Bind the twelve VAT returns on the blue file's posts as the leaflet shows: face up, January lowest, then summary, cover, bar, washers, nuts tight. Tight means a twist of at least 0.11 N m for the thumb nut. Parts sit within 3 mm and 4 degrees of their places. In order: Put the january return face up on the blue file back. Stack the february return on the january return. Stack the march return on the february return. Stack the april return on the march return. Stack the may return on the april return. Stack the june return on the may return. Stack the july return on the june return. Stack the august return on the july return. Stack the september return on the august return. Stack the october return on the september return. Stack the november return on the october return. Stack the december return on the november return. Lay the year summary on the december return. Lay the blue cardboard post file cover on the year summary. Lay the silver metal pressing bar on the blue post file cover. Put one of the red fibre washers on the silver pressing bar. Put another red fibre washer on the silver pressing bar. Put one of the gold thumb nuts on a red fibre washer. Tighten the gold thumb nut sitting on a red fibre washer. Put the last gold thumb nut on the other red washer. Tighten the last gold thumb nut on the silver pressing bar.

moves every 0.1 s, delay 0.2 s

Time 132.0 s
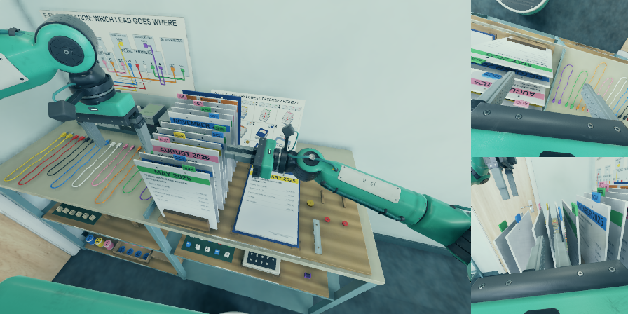C545 R493597348403500524524500597015e625602288 L434580334500600501401500514110e354544290

R482500503
R484499503
R489499502
R495499500
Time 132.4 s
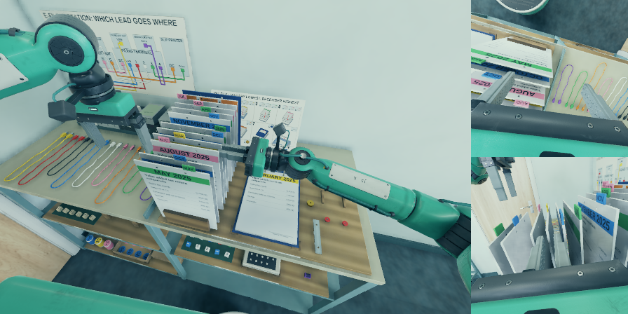C545 R487597349403500523523500597015e621602292 L434580334500600501401500514110e354544290

hold
hold
R501499498500500500485
hold
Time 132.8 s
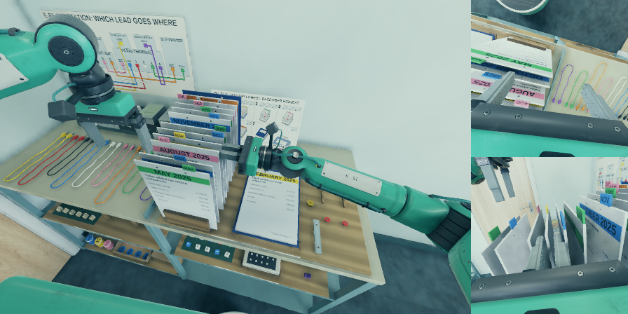C545 R484597350403500524524500597015e619601294 L434580333500600501401500514110e354544290

hold
hold
R501498498
R506493497
R515487496e513487496
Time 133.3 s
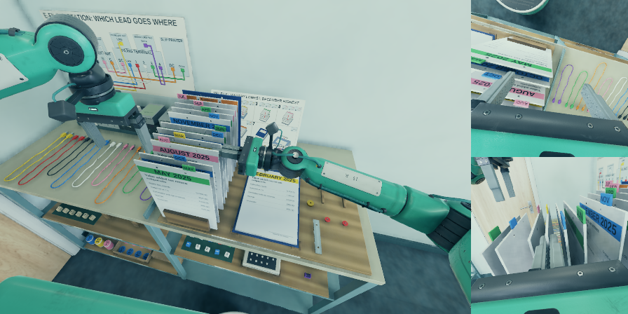C545 R484597350403500524524500597004e619601294 L434580334500600501401500515110e354544290

R531486492e523491484
R544488487e530501471
R552493485
R554497486
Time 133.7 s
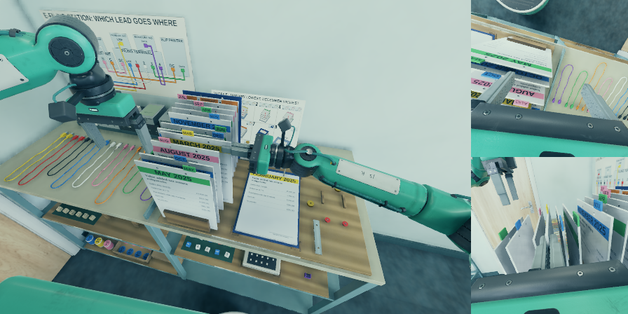C545 R493593348403501524524500597004e625597291 L434580333500600501401500514110e354544290

R555499486
R554499486501500501500
R554499486
R553499487
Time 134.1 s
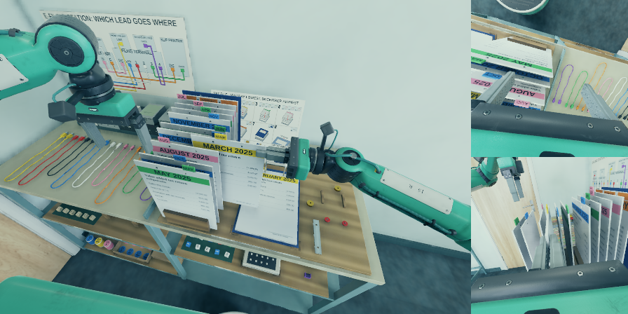C545 R516592342403501524524500597004e639598273 L434580334500600501401500514110e353544290

R549498494497500502500e517493468
R542498504493500503500e511492481
R531497518488500504500
R520498529484500505500
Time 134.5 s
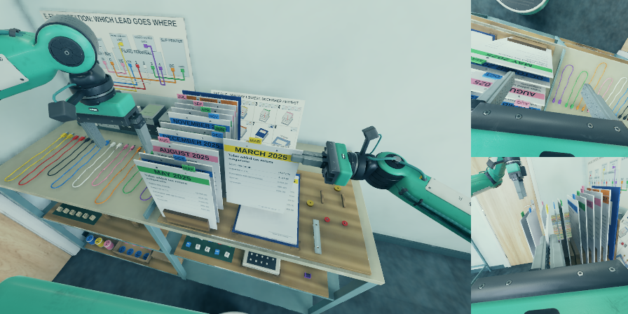C545 R538592339403501524524504597004e649597256 L434580334500600501401500514110e353544291

R515499532482501505500
R515501531482501505500
R516504529482501505500
R516506528482501505500
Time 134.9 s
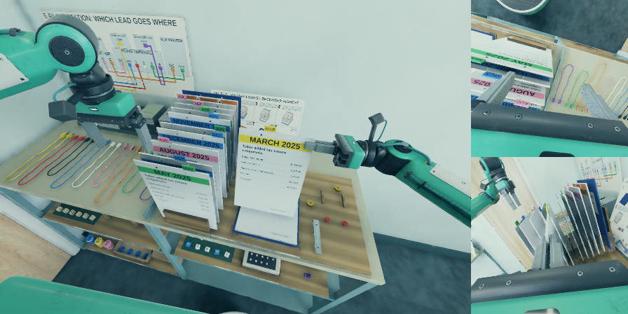C545 R547592351403501523523529593004e649594258 L434580334500600501401500514110e354544290

R515510527482501505500
R513513526482501505500
R511515525482501505500
R509518523481501505500
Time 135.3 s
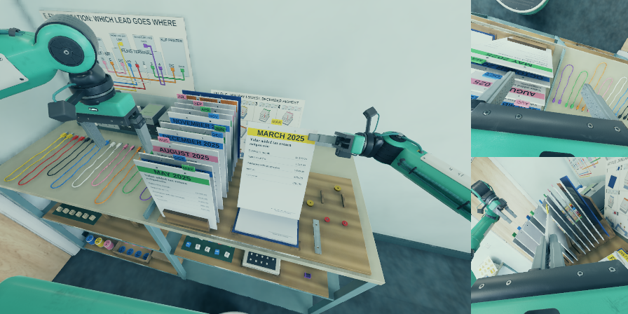C545 R554596364403501523520555581004e646594266 L434579334500600501401500515110e353544291

R507520521481501505500e489500518
R506522519482501504500
R505525516482501504500
R504526514481501505500
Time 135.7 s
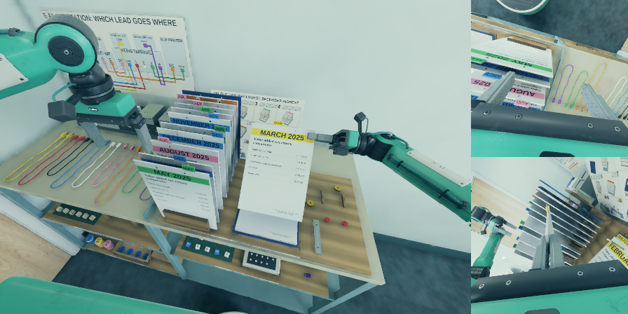C545 R558605374403502524516577561004e641594273 L434580333500600501401500515110e353544290

R503529510481501505500
R502530508482501505500
R502531505482501505500
R501531502481501505500
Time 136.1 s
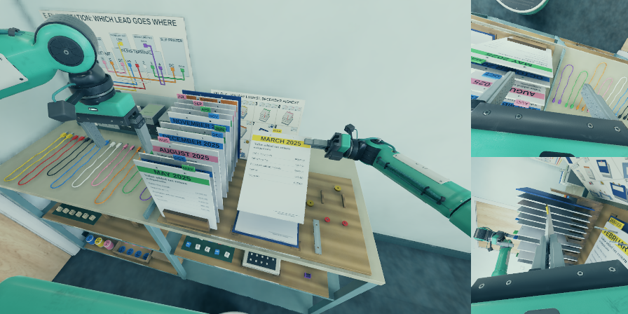C545 R560617380403502524512592537004e636597278 L434579333500600501401500515110e353544290

R501532499481501504500
R500533496481500504500
R500532494482500505500
R499530493484501505500
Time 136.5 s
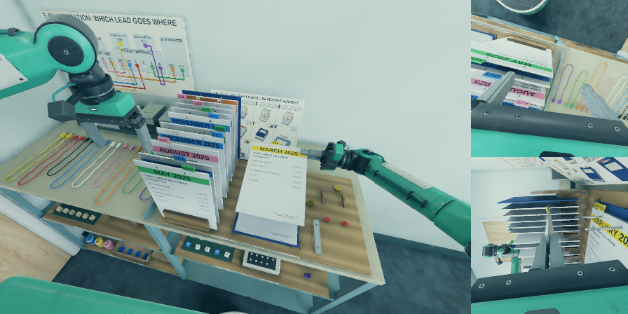C545 R560632381403503524506599510004e632601281 L434579333500600501401500515110e353544290

R499522494488501503500
R499512496492500502500
R500505497
hold
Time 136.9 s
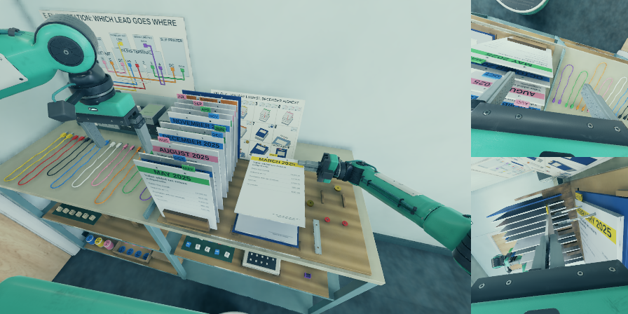C545 R560643379403504524501599489004e629606281 L434579333500600501401500514110e353544290

R500498499499500501500
R500498499
hold
hold
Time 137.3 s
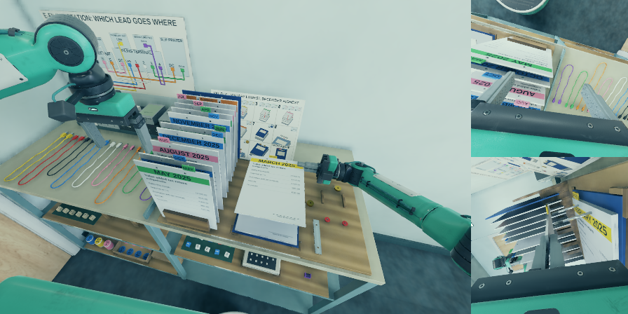C545 R560644379403504524500599486004e628606282 L434579333500600501401500514110e353544290

R500501499
R501503499
R501506499
R500507499e493502505
R499509499
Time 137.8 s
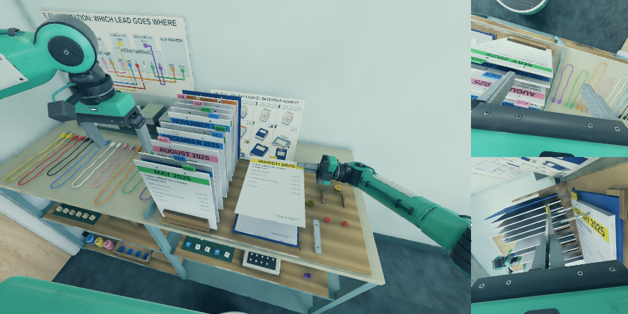C545 R560646379403504524500599486004e628607282 L434579333500600501401500514110e353544290

R500509500
R500509500499501501500
R501505499
R500503498501501500500
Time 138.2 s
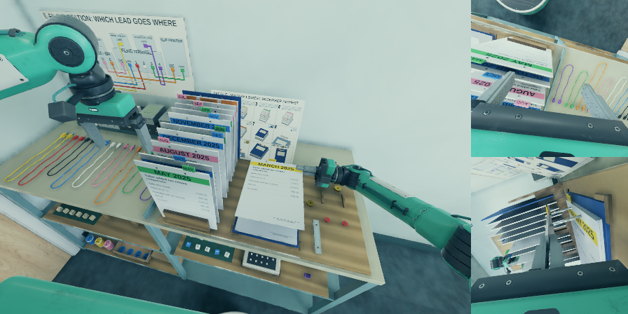C545 R560650379403504523500599487004e625608283 L434580333500600501401500515110e353544290

R500501496503500500500
R500500497509500499500
R500501498514500497500
R500500499510500498500
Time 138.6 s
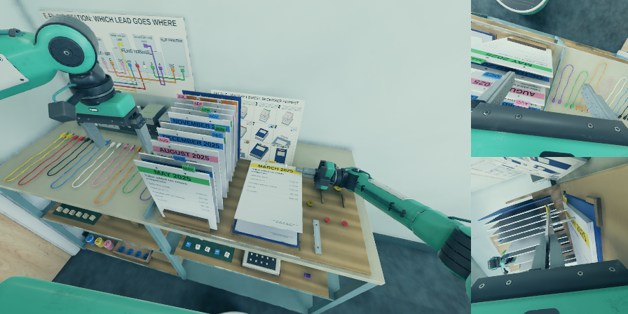C545 R560652379403503524501599489004e625610283 L434580333500600501401500514110e353544290

hold
hold
hold
hold
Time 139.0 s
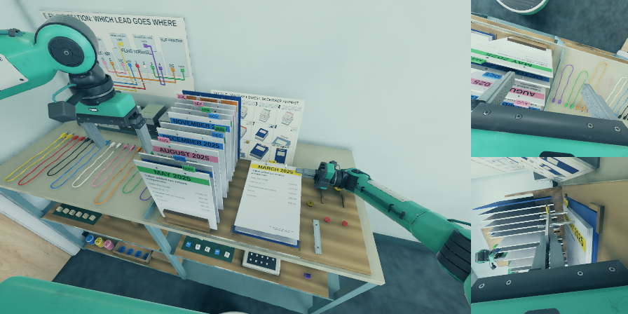C545 R560653379403504525504600503004e624611282 L434580333500600501401500515110e353544290

hold
R499497499
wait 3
R500499498500500500540
R500499498500500500540
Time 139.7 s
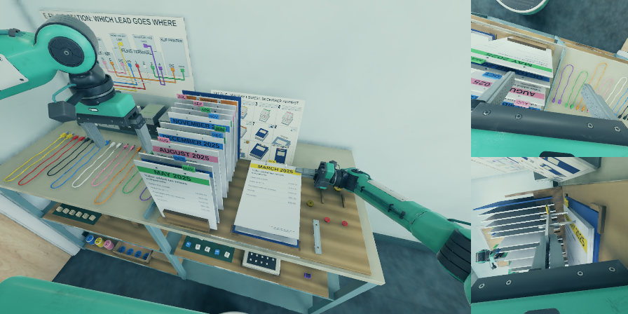C545 R560653379403504525504600503004e624611282 L434580333500600501401500514110e353544290

R500499499500500501540
R500499499500500501540
R500499499500500500522
hold
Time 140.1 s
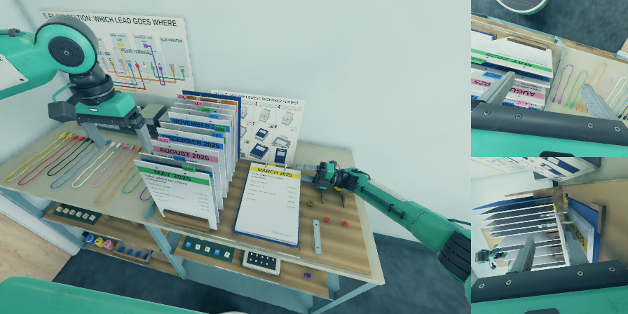C545 R560653379403503525504600503056e624611282 L434580333500600501401500515110e353544290

hold
hold
R502498498
R506498497
R512499496
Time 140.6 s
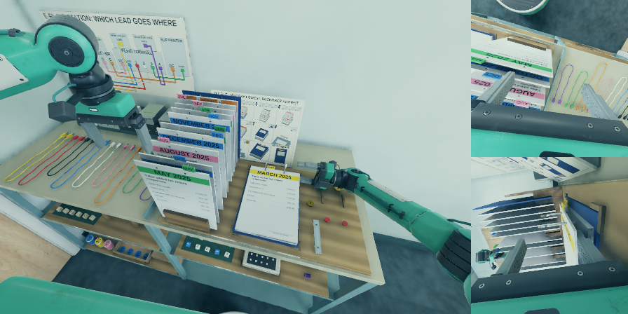C545 R560653379403503525504600503079e624611282 L434580333500600501401500515110e353544290

R518499494
R519498494
R515498495
R509496497501500500497
